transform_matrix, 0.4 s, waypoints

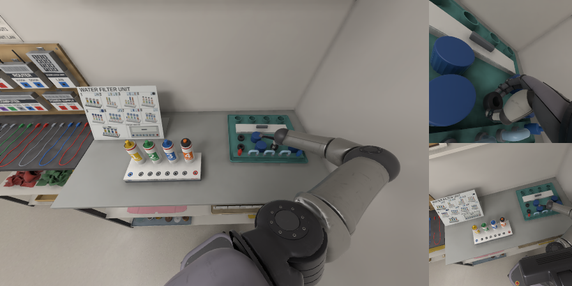R 359 -582 36, 0 0 -100, 39 -92 0, 34, tips 13 14 104, 20 60 105, 5 62 105, -8 35 48. Base. Head -31 52. Camera 115 -42 675, 53 -32 -79, -51 -86 0
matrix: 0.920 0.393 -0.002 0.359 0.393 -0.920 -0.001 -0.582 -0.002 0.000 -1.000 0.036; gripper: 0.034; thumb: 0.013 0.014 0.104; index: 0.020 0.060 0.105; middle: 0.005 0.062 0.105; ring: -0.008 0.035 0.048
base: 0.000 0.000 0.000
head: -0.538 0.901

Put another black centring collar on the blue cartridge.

matrix: 0.881 0.473 0.000 0.380 0.473 -0.881 -0.001 -0.527 0.000 0.000 -1.000 0.101; gripper: 0.020; thumb: 0.013 0.025 0.103; index: 0.019 0.056 0.104; middle: 0.005 0.057 0.103
